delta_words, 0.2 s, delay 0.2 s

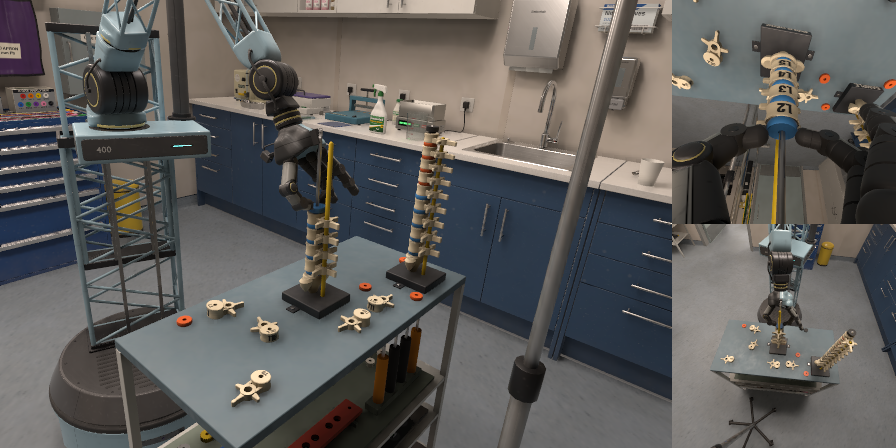R -22 321 932, 38 90 -23, 56 -2 83, 30, tips 0 -30 159, 30 100 174, 0 23 160, -30 107 170. Camera 557, 2 36 93, 100 -6 0

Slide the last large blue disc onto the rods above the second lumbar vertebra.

R down 1 open 2t500499500i500501500m500501500r500501500
